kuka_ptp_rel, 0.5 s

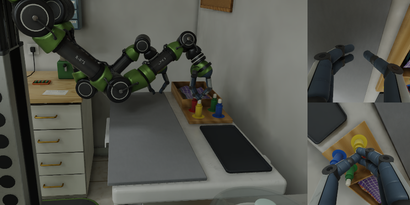R joints -19 40 84 -30 -94 -140, 687 -66 112, 2 0 -100, -86 50 -2, 0, tips 0 -3 143, 12 3 146, -12 3 146. L joints -15 14 122 -10 -97 -169, 529 122 80, 0 0 -100, 100 1 0, 19, tips 0 18 145, 12 -17 146, -12 -17 146. Torso joints 548. Base. Camera 342 -1245 513, 12 93 -34, 99 -12 2

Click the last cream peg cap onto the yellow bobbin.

R: PTP_REL {A1 -0.02, A2 0.95, A3 1.40, A4 -0.11, A5 -1.95, A6 -1.10}
R: SET_thumb({thumb_x 0.0, thumb_y -4.6, thumb_z 1.8})
R: SET_index({index_x 0.0, index_y 3.2, index_z 1.3})
R: SET_middle({middle_x 0.0, middle_y 3.4, middle_z 1.6})
L: PTP_REL {A1 -0.09, A2 -0.17, A3 0.41, A4 -0.08, A5 -0.14, A6 0.01}
L: GRIP(19.2)
